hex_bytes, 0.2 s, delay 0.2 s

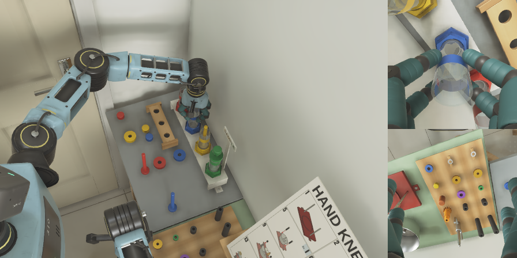R -98 1026 270, 0 100 0, -8 0 100, 112, tips 19 -66 131, 19 66 131, -19 66 131, -19 -66 131. L 61 1176 772, 0 100 0, -98 0 19, 20, tips 19 18 130, 19 -18 131, -19 -17 130, -19 17 131. Base. Camera 1308, 4 85 52, 100 -5 0

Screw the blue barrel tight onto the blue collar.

8008008008008008000008008008008008008008008008008008008008037FD7FB801803983FB88057E17E78008687DA8008467D38007BF7D4800800800
